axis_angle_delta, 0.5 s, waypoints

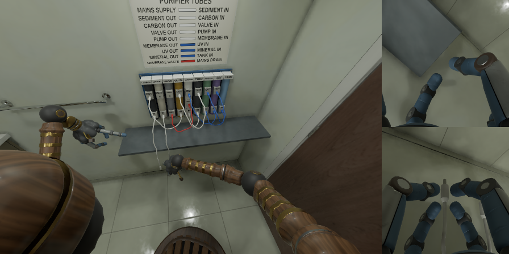R 564 306 652, 27 35 -90, -9 94 34, 31, tips 0 -26 177, 24 0 177, 0 25 177, -25 0 177. L 470 671 978, 33 -13 -94, -91 -32 -27, 24, tips 0 22 179, 146 0 158, 0 -22 179, -146 0 157. Base. Head 15 44. Camera 114 26 1587, 69 19 -70, 26 -97 0

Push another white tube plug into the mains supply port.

right position: 0.2 0.1 -0.1; rotation: -0.80 0.60 -0.01 2.0; gripper: 2.1; thumb: 0.0 0.6 0.2; index: -0.5 0.0 0.2; middle: 0.0 -0.5 0.2; ring: 0.5 0.0 0.2
left position: 0.0 0.0 0.0; thumb: 0.0 0.0 0.0; index: 0.0 0.0 0.0; middle: 0.0 -0.1 0.0; ring: 0.1 0.0 0.0
base: 0.0 0.0 0.0
head: -0.1 0.0
